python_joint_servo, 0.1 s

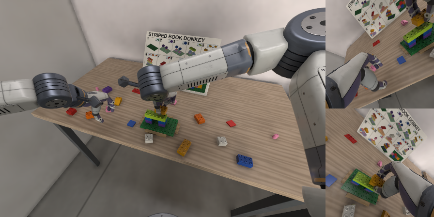R joints 112 14 -108 110 72 -87 117, 509 -9 855, 0 0 -100, 94 -35 0, 26, tips 15 26 124, 23 67 125, 6 66 125, -10 41 57, -21 41 52. L joints 119 64 -122 126 68 -52 52, 498 220 840, 0 0 -100, -95 33 0, 48, tips 15 -16 124, 24 -78 125, 6 -78 125, -10 -40 66, -22 -39 60. Torso joints 528. Base. Head -2 46. Camera 131 -3 1241, 70 -2 -71, -3 -100 0
right.servo_j([1.949, 0.251, -1.891, 1.917, 1.251, -1.517, 2.033])
right.gripper.move(0.026)
right.move_thumb(0.015, 0.026, 0.124)
right.move_index(0.023, 0.067, 0.125)
right.move_middle(0.006, 0.066, 0.125)
right.move_ring(-0.010, 0.041, 0.057)
right.move_little(-0.021, 0.041, 0.052)
left.servo_j([2.070, 1.116, -2.126, 2.198, 1.180, -0.902, 0.899])
left.gripper.move(0.048)
left.move_thumb(0.015, -0.016, 0.124)
left.move_index(0.024, -0.078, 0.125)
left.move_middle(0.006, -0.078, 0.125)
left.move_ring(-0.010, -0.040, 0.066)
left.move_little(-0.022, -0.039, 0.060)
torso.move(0.528)
base.move(0.000, 0.000, 0.000)
head.move(-0.034, 0.796)

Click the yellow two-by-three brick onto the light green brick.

right.servo_j([1.933, 0.246, -1.903, 1.919, 1.229, -1.512, 2.049])
right.gripper.move(0.011)
right.move_thumb(0.018, 0.056, 0.113)
right.move_index(0.022, 0.051, 0.120)
right.move_middle(0.005, 0.050, 0.118)
right.move_ring(-0.010, 0.042, 0.056)
right.move_little(-0.021, 0.041, 0.051)
left.servo_j([2.069, 1.117, -2.126, 2.198, 1.179, -0.901, 0.899])
left.gripper.move(0.047)
left.move_thumb(0.015, -0.015, 0.124)
left.move_index(0.024, -0.079, 0.125)
left.move_middle(0.006, -0.079, 0.125)
left.move_little(-0.022, -0.039, 0.059)
